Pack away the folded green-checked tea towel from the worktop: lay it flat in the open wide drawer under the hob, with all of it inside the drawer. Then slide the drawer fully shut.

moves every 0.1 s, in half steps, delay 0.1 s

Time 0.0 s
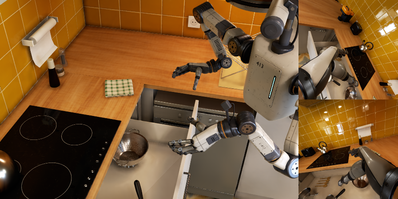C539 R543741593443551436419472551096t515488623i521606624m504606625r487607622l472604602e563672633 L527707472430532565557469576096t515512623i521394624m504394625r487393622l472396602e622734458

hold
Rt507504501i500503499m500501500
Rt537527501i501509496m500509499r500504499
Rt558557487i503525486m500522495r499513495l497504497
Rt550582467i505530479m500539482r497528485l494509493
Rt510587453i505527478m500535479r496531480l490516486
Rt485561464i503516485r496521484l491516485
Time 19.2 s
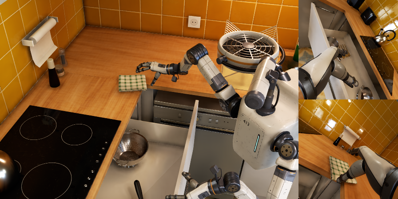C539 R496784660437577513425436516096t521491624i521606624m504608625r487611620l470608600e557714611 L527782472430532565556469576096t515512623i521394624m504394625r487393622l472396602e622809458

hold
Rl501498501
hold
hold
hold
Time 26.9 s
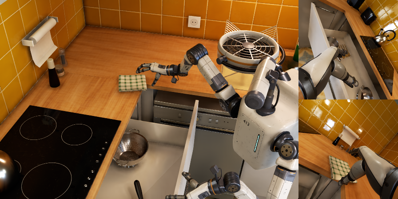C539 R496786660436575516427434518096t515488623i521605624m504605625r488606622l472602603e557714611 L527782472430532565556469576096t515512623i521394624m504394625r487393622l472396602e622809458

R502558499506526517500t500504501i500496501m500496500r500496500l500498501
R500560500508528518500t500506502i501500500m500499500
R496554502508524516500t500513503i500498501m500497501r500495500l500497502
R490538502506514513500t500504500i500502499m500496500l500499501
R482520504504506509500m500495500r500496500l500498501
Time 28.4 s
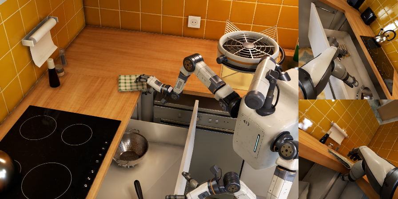C539 R488802662426556538450417526066t515506625i521589626m504586625r488587622l473588609e555735625 L527782472430532565556469576096t515512623i521394624m504394625r487393622l472396602e622809458

R502498499t500504500i500496500r500496500
R504498498t500504500i500496500m500495500r500495500l500495500
R504496498t500504500i500496500
Rt500504500m500495500r500495500l500495500
R502498499t500504500i500495500m500496500r500496500l500497500
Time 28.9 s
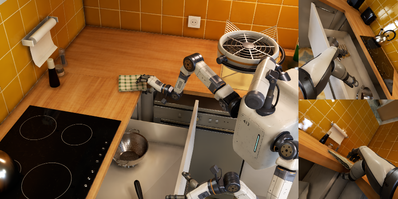C539 R489801661426556538450417525053t515512625i521581626m504579626r488580622l472581609e555734624 L527782472430532565556469576096t515512623i521394624m504394625r487393622l472396602e622809458

R504498498t500504500i500495500m500495500r500495500l500495500e493498494
R504496498t500504500i500495500m500496500r500496500l500497500
R501494497t500504500i500494500m500495500r500495500l500495500
R499490498t500504500i500494500m500496500r500496500
R500488500t500504500i500494500m500495500r500495500l500495500
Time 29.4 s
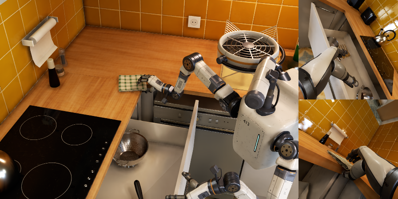C539 R490800661426556538450417526039t515518625i521573626m504572626r488573622l472574609e554733623 L527782472430532565556469576096t515512623i521394624m504394625r487393622l472396602e622809458

R500486500t500505500i500495500
R499488498t500505500i500495500m500495500r500495500l500495500
R499488498t500502500i500498500m500499500r500494500l500494500
R500488500t500507498i500497499m500499499
R500488500t501509498i500495499m500497499r500494500l500494500
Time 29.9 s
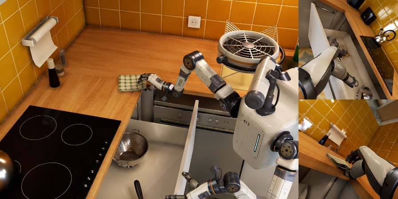C539 R490797661426556538450417526029t515522625i521567626m504567625r488565622l472567609e555730622 L527782472430532565556469576096t515512623i521394624m504394625r487393622l472396602e622809458

R499492498
R499494498r500498499
R500496500t500505499i500497499m500498500r500498499
R500496500t500506499i500497499m500498500r500498499l500499500
R500494500t500507499m500498500r500499500
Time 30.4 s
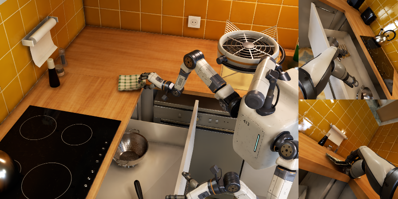C539 R490795660426556538450417526016t516530623i521561624m504563625r488562622l472562609e555728621 L527782472430532565556469576096t515512623i521394624m504394625r487393622l472396602e622809458

Rt500507498i500496499m500497499l500498500
R500498500t499508498i500495499m500497499r500498499
Rt499509498i500494499m500496499r500497499l501498500
Rt500510497i500494498
Rt500512497i500493498m500496499l500498500
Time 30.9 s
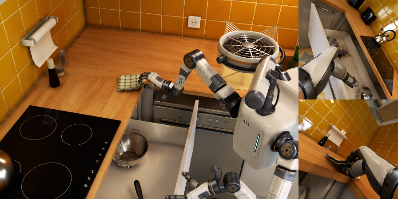C539 R490794660426556538450417526013t517532623i521559625m504561625r487561621l472559609e555727620 L527782472430532565556469576096t515512623i521394624m504394625r487393622l472396602e622809458

Rt500514496i500492498m500495499
Rt500515495
R504496500500498500500t500516495i499490497m500494498r501497499
R507492501499492498500l500499500
R513486499498486496500
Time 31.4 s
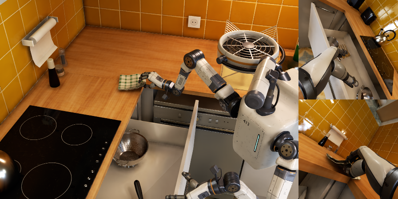C539 R490794660426557536449418525012t517533623i521559625m504561625r488561621l472558609e555727620 L527782472430532565556469576096t515512623i521394624m504394625r487393622l472396602e622809458

R519480498500480496500
R522474496500472496500
R527470496499468494500
R530468497498466492500e499488489
R530466497498464492500e498494492
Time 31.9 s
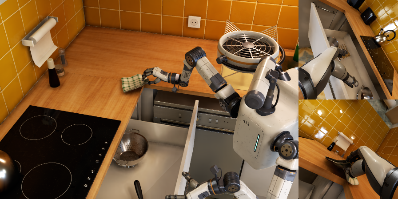C539 R496787659423561518440421513012t517533623i521559625m504560625r488560621l472557609e556722618 L527782472430532565556469576096t515512623i521394624m504394625r487393622l472396602e622809458

R530468497500464491500e499498498
R531468497500464491500
R531468495500464491500t499516494i500489496r500499500
R529468496501464493500
R529468496501464493500
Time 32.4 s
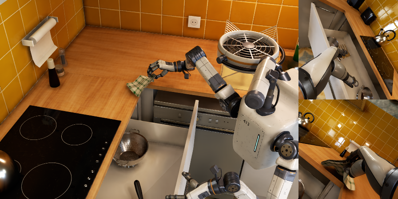C539 R505778657427568491433427491012t517533623i521559625m504560625r488561622l472557609e556722618 L527782472430532565557469576096t515512623i521394624m504394625r487393622l472396602e622809458

R527470496503466492500
R522474496504472494500
R518480496502478495500
R514486498501484497500
R508490498502490499500
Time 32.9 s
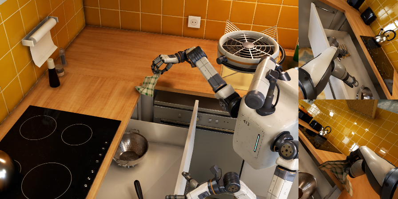C539 R512772655437573473433431472012t517533623i521559625m504560625r488561622l472557609e558724621 L527782472430532565556469576096t515512623i521394624m504394625r487393622l472396602e622809458

R502496499500496500500
R500498500
hold
hold
R499502494500498500500
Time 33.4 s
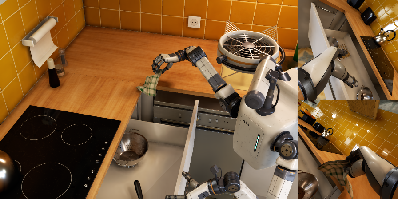C539 R513771655438573471434431469012t517533623i521559625m504560625r488561622l472557609e559724622 L527782472430532565556469576096t515512623i521394624m504394625r487393622l472396602e622809458

R498506486e490504498
R495512476499496503500
R493518466497494503500
R492524453495490504500
R488528441494488507500
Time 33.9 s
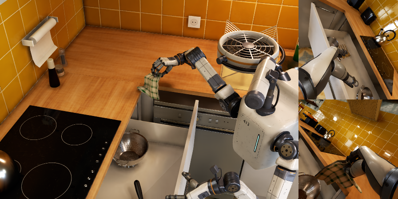C539 R511774649437571468437430468012t517533623i521559625m504560625r488561622l472557609e557724620 L527782472430532564556469576096t515512623i521394624m504394625r487393622l472396602e622809458

R484534428494486507500t498517494i499487495m501494497r500498499e503492497
R483538420492484506500
R485540414492482506500t499520493i499486495m501493498
R484542413492482506500t499523491i499485494m500493497e502508508
R482542414490482507500t500524491i499484494m500492497e507512515
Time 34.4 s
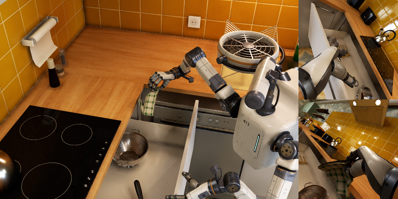C539 R507784626439564454447423464011t517533623i521559625m505560625r488560621l472557609e556723619 L527782472430532564556469576096t515512623i521394624m504394625r487393622l472396602e622809458

R482542414491482509500
R482544414492482506500
R482544414491482504500
R482542414490482507500
R484542417492482506500
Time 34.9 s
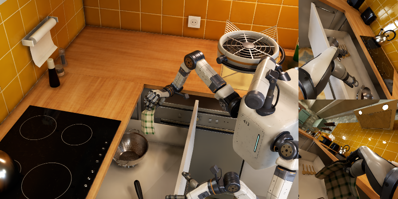C539 R502796601444555438458417463011t517533623i521559625m504560625r488560621l472557609e556730623 L527782472430532564556469576096t515512623i521394624m504394625r487393622l472396602e622809458

R487542429495482504500
R491542438498482505500
R496540449503482507500
R500540461508484507500
R505540472512484508500
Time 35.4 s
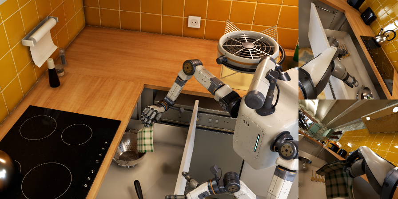C539 R500807582453551428471414458011t517533623i521559625m504560625r488560621l472557609e555744627 L527782472430532564556469576096t515512623i521394624m504394625r487393622l472396602e622809458

R510538482518482510500
R512536492521482512500
R514536496521482512500
R515536495519480513500
R515536495520480515500
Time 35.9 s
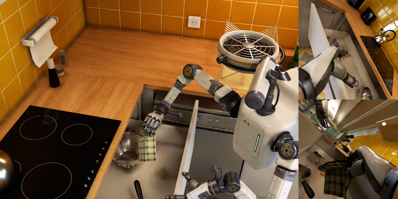C539 R504817578460559430489421440011t517533623i521559625m504560625r488560621l472557609e556752629 L527782472430532565556469576096t515512623i521394624m504394625r487393622l472396602e622809458

R516536497520480515500
R518536496518478516500
R515536495517478518500
R515536495517478518500
R516536497517478518500t499524491i499483493r500498500
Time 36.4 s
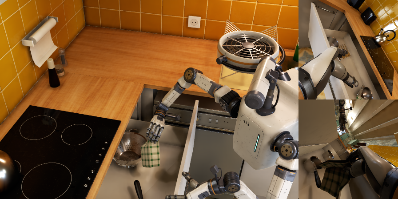C539 R509828577464564432516433428011t517533623i521559625m504560625r488561621l472557609e558760631 L527782472430532565556469576096t515512623i521394624m504394625r487393622l472396602e622809458

R514536498515478517500
R512530497512480517500
R512526497511484515500
R510522498509486511500
R508516498506488508500
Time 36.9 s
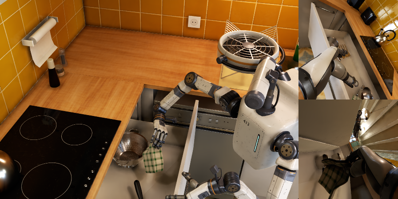C539 R512837576466567434539446425011t517533624i521559625m504560625r487561622l472557609e559767630 L527782472430532565556469576096t515512623i521394624m504394625r487393622l472396602e622809458

R506510499505492506500
R504506500
R502502499501498502500
hold
hold
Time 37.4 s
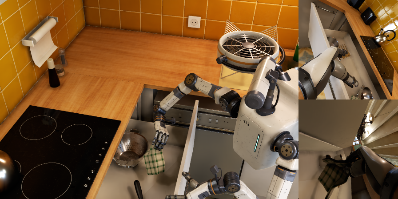C539 R514839576467567434546450426011t517533624i521559625m504560625r487561622l472557609e559769630 L527782472430532565556469576096t515512623i521394624m504394625r487393622l472396602e622809458

hold
R502504499503498497500
R505508497507494492500
R513512494514490487500
R516514492520486482500
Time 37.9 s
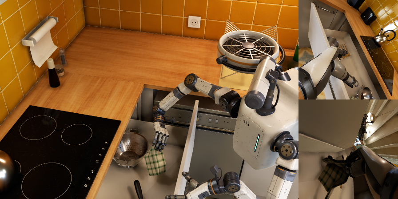C539 R515840576472571436546452426011t517533624i521559625m504560625r487561622l472557609e559770630 L527782472430532565556469576096t515512623i521394624m504394625r487393622l472396602e622809458

R518518492524484480500
R519520489525486482500
R521520488526488484500
R522518490526488484500
R519518489526488486500
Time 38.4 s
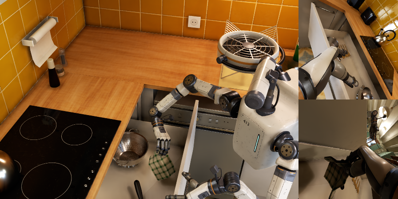C539 R521846574493588453549462422011t517533624i521559625m504560625r487561622l472557609e557770628 L527782472430532564556469576096t515512623i521394624m504394625r487393622l472396602e622809458

R519522489528488489500
R516522492527490492500
R514524498523494494500
R503530507519496498500
R492536517514498502500
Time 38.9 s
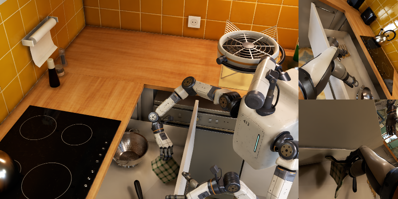C539 R525853574503597476554478419011t516533624i521559625m504560625r487561622l472557609e555773626 L527782472430532564556469576096t515512623i521394624m504394625r487393622l472396602e622809458

R486540522511500504500
R485542525509500505500
R483542525509500505500
R483542525511500504500
R483542525511500506500
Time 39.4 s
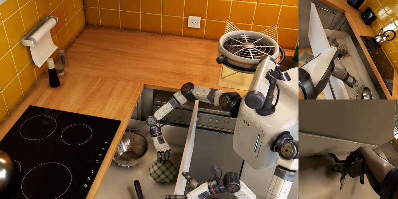C539 R521864580500599485555488418011t516533624i521559625m504560625r487561622l472557609e554780623 L527782472430532564556469576096t515512623i521394624m504394625r487393622l472396602e622809458

R484542527510500507500
R483542525510500507500t498516494i499486494m500494497
R485542525511500506500
R485542525509500505500i499487494
R486536522509500505500t499519494i499487495
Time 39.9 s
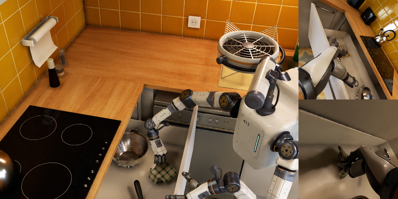C539 R516876588495600495556499417012t516532624i521558625m504560625r487560622l472557609e553787617 L527782472430532564556469576096t515512623i521394624m504394625r487393622l472396602e622809458

R490526516t500518494i499489495m501495498r501499500
R493516510503502503500t500515495i499491496m500496498
Rt500505499i500497499m500499500r500499500
R499502503t500499500i500501500m500501500r499501500l500501500
Rt500497500i501503500m500503500r499503500l500504500
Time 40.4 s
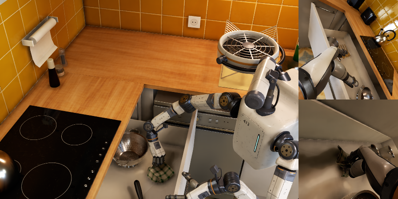C539 R514881591492600499555503417013t516531624i521558625m504560625r488561622l472557609e551791612 L527782472430532565556469576096t515512623i521394624m504394625r487393622l472396602e622809458

Rt500495500i500505500m500505500r500505500l500506500
Rt500485500i500517501m500516500r500516499l500520500
Rt500487500m500514500
Rt499492500l501514500
hold
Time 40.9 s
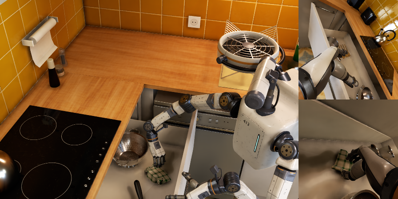C539 R514881591492600499555503417043t515517624i521575626m504576625r487576621l472576609e551791612 L527782472430532565556469576096t515512623i521394624m504394625r487393622l472396602e622809458

hold
hold
hold
hold
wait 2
R500496500
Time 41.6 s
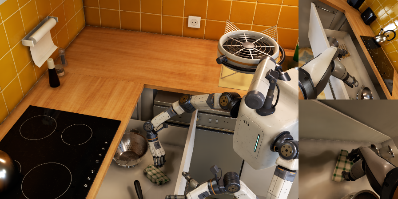C539 R514881591492600499555503417045t515516624i521577626m504577625r487578621l473579610e551791612 L527782472430532565556469576096t515512623i521394624m504394625r487393622l472396602e622809458

R498490501
R495476504
R495462509
R493448510500498500500
R492444510
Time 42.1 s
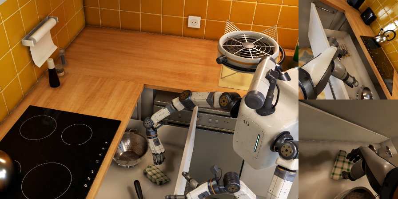C539 R513875592492600499555503417045t515516624i521577626m504577625r487578621l473579610e552787616 L527782472430532565556469576096t515512623i521394624m504394625r487393622l472396602e622809458

R493456510
R496472506
R497486503
hold
R500500500
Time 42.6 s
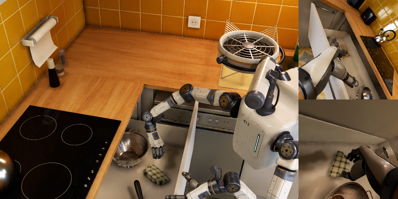C539 R512866594492600499556503417045t515516624i521577626m504577625r487578621l473579610e552781620 L527782472430532565556469576096t515512623i521394624m504394625r487393622l472396602e622809458

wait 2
R499502498504502500500
R499504494507504501500
R498508486512508501500
R500512480519512502500
R500516476523514503500
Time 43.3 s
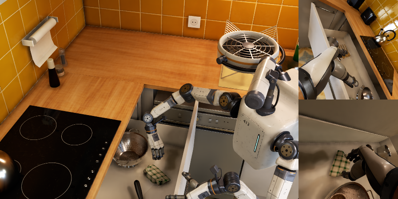C539 R512867593492600505553508416045t515516624i521577626m504577625r487578621l473579610e552780621 L527782472430532565556469576096t515512623i521394624m504394625r487393622l472396602e622809458

R498518477526518504500
R498520472526518504500
R498518472526518504500
R499518474525518506500
R499518474523518507500
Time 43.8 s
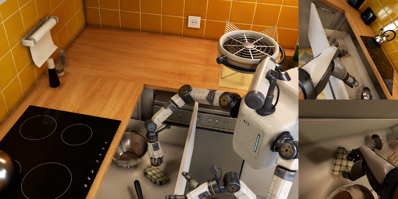C539 R511872587490595530539531413045t515516624i521577626m504577625r487578621l473579610e550781618 L527782472430532564556469576096t515512623i521394624m504394625r487393622l472396602e622809458

R500516476520518506500
R501516478519516507500
R500512485513510505500
R498506492508506503500
R498502496
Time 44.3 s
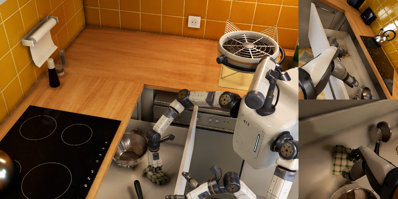C539 R511876582490587548524550416045t515516624i521577626m504577625r487578621l473579610e548784613 L527782472430532564556469576096t515512623i521394624m504394625r487393622l472396602e622809458

hold
R500500500500500500500
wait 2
R499502498500496500500
R498504496503490501500
R495504494503482503500
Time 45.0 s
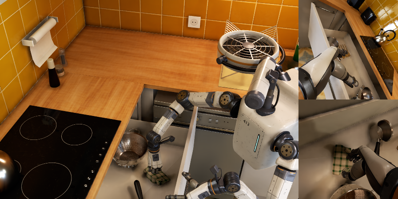C539 R510876581489586550523551417045t515516624i521577626m504577625r487578621l473579610e547785613 L527782472430532565556469576096t515512623i521394624m504394625r487393622l472396602e622809458

R491506491503476503500
R491508489503472503500
R489510490502468504500
R488510488502468504500
R488508488503468503500
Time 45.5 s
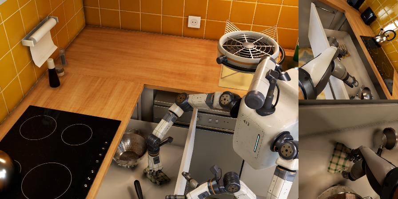C539 R507878578475584548540554426045t515516624i521577626m504577625r487578621l473579610e546787609 L527782472430532564556469576096t515512623i521394624m504394625r487393622l472396602e622809458

R489508490504468505500
R489508490503468505500
R489508490502470504500
R491508489503474503500
R492506493503480503500
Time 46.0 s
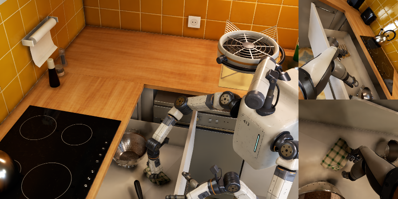C539 R503880575459582540559557443045t515516624i521577626m504577625r487578621l473579610e545789605 L527782472430532564556469576096t515512623i521394624m504394625r487393622l472396602e622809458

R494504496501488502500
R497502499500494500500
hold
R500500500
hold
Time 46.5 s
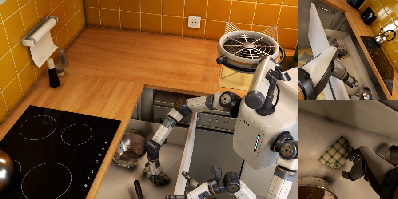C539 R502881574454581536564559451045t515516624i521577626m504577625r487578621l473579610e545790604 L527782472430532565556469576096t515512623i521394624m504394625r487393622l472396602e622809458

hold
R500506500499498498500
R501514502497496497500
R503522507497496497500
R506526513497496497500i500503500
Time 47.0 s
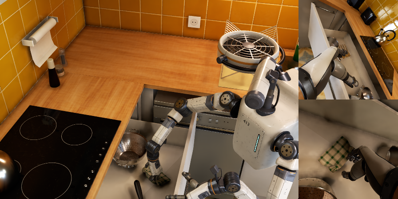C539 R502882574454582535565558451044t515516624i521575625m504577625r487578621l473579610e545791603 L527782472430532565556469576096t515512623i521394624m504394625r487393622l472396602e622809458

R513530523497494497500
R517534532i500507501m500505502
R520538539504498498500i500508501m501509503
R523540540505498497500m501513504
R527544549507496497500i500505500m501516505
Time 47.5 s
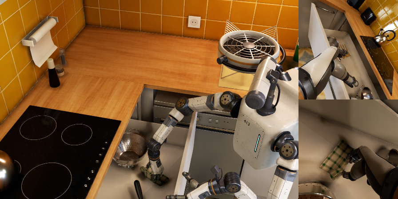C539 R504885576455585527568552449039t515516624i521575625m503566622r487578621l473579610e546791606 L527782472430531565557469576096t515512623i521394624m504394625r487393622l472396602e622809458

R534550559m503520506
R496502500502500499500t500502500i499503500m504521506r501498500l500499500
Rm505524507 L495502503
Ri498500501m504522505
Ri499498500m502512502l500499500
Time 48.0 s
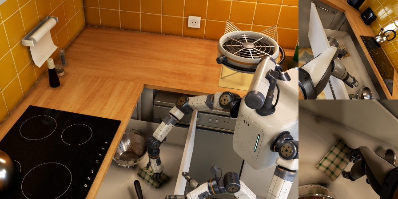C539 R504885576456587523568549446045t515518624i521578625m504577626r488576621l473579610e547790608 L527782472431532565556469576096t515512623i521394624m504394625r487393622l472396602e622809458

Rm501510502
Ri500497500m501509501
Rm501508501
R501504497t500499500i500501500m499510501r500502500l500501500
R501498497i500501500m498509501
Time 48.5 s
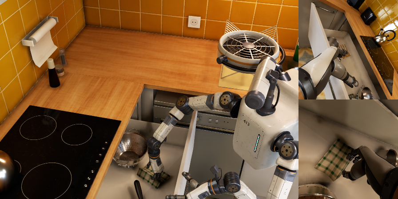C539 R504885576455586525568550447044t515518624i521576626m507578626r488576621l473578609e547790607 L527782472430532565557469576096t515512623i521394624m504394625r487393622l472396602e622809458

R502490499m497508501r500501500
R503480503t500499500m499506501 L500500500
R508476512m498501500
R514482525m499493499
R518490534m499491498
